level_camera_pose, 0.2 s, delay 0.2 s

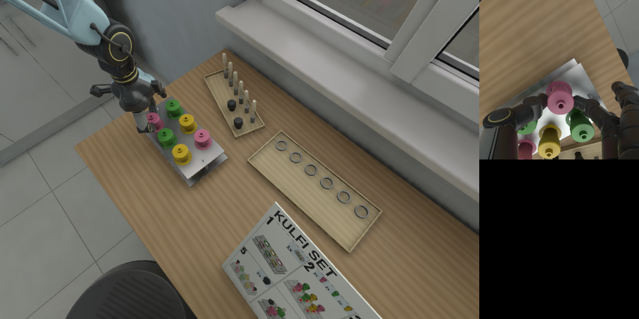R -278 593 432, -2 100 3, -9 -4 100, 37, tips 0 -29 175, 30 95 176, 0 31 177, -30 95 176. Base. Camera 689, -2 90 44, 100 2 0
R431648358498600503491496600037t500500500i500500500m500500500r500500500 B500500500

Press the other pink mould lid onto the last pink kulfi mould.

R430648358498600503491497600037t500499500m500500501
